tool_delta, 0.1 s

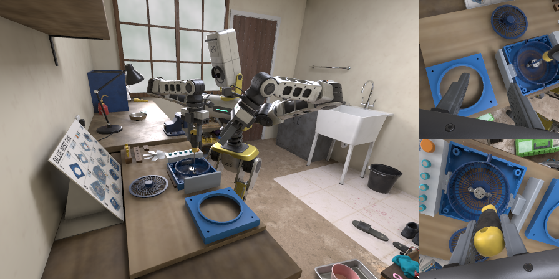R -54 299 788, 0 100 0, 82 0 -58, 32. L 52 232 619, -54 84 5, 9 0 100, 56. Base. Camera 514, 1 36 93, 100 -3 0

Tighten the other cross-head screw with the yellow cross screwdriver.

R500500506500500560468 L500499500 B500500500
